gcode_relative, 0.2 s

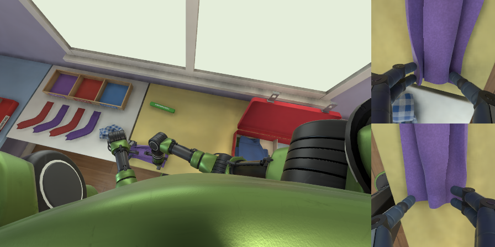R 243 122 39, 10 -3 -99, 95 -30 11, 59, tips 0 -39 146, 12 37 147, -12 37 146. L 315 311 28, 24 -8 -97, -92 30 -25, 55, tips 0 37 146, 12 -36 147, -12 -36 147. Base. Head -6 69. Camera 87 -5 1001, 36 -4 -93, -10 -100 0

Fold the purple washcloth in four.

T1 G91 G1 X0.0 Y0.0 Z0.0 A0.0 B0.0 C0.0 S59.1
T2 G91 G1 X-1.3 Y0.2 Z2.6 A-0.1 B-0.2 C0.0 S58.0
